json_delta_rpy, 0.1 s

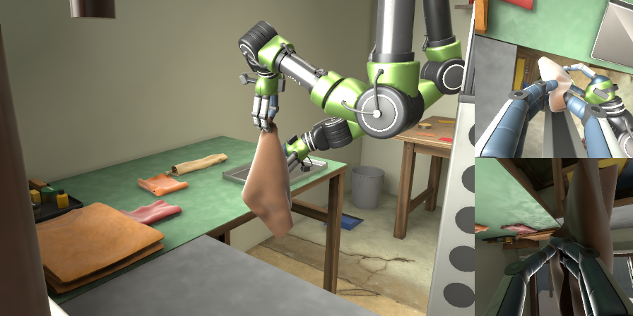R 398 25 130, 43 76 -49, -87 49 0, 0, tips 0 -6 146, 12 4 147, -12 4 148. L 388 70 283, 13 -6 -99, -9 -99 5, 0, tips 0 7 145, 12 -2 146, -12 -3 146. Base. Camera -74 1053 534, 46 -83 -30, -87 -48 -1

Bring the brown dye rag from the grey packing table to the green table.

{"right": {"position": {"x": -0.7, "y": -1.1, "z": 0.9}, "rotation": {"roll": -0.7, "pitch": -0.2, "yaw": 0.0}}, "left": {"position": {"x": 0.3, "y": 0.7, "z": -0.3}, "rotation": {"roll": 0.3, "pitch": -0.4, "yaw": -1.0}}}
